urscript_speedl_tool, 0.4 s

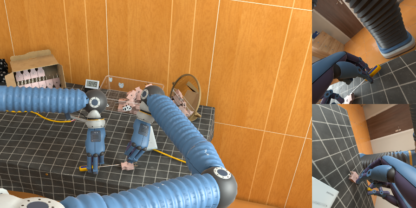R -54 1285 1254, -44 90 1, 2 2 -100, 0, tips 16 36 144, 15 52 143, 6 35 76, -9 33 64. L -180 1296 1219, 0 100 1, -11 -1 99, 11, tips 15 -28 145, 25 -55 143, 7 -52 143, -9 -36 58. Camera 1936, 2 64 77, 100 -3 0

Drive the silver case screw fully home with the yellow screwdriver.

speedl(in_tool([0.002, 0.003, 0.001, -0.09, -0.15, -0.22]), a=5) # right
rq_move(255) # right
set_thumb([0.000, 0.000, 0.000]) # right
set_index([0.000, 0.000, 0.000]) # right
set_middle([0.000, 0.000, 0.000]) # right
set_ring([0.000, 0.000, 0.000]) # right
speedl(in_tool([-0.006, 0.000, 0.000, 0.00, 0.00, 0.00]), a=5) # left
rq_move(254) # left
set_thumb([-0.004, -0.002, 0.000]) # left
set_index([-0.001, 0.003, -0.002]) # left
set_middle([0.000, 0.000, 0.000]) # left
set_ring([0.000, 0.000, 0.000]) # left
